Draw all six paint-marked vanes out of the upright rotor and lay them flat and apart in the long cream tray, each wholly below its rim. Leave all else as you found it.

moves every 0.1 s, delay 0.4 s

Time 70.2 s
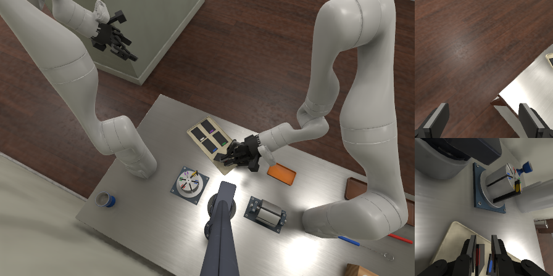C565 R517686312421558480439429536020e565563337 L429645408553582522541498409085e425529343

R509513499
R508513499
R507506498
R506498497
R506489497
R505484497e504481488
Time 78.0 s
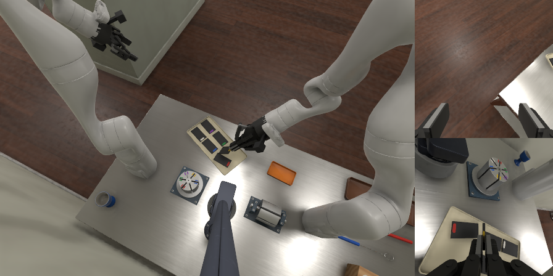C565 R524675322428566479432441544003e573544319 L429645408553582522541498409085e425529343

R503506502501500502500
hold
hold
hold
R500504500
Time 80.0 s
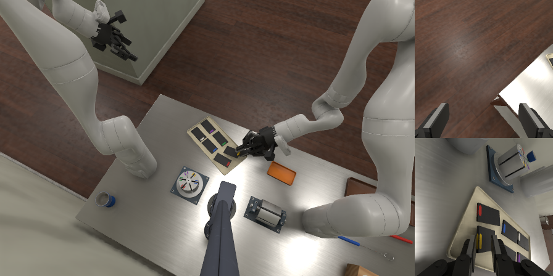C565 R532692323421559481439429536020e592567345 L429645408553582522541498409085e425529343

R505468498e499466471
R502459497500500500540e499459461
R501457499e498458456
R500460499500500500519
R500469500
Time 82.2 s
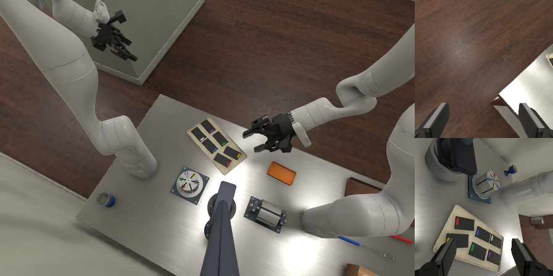C565 R536663320421559482439429536071e594539316 L429645408553582522541498409085e425529343

done
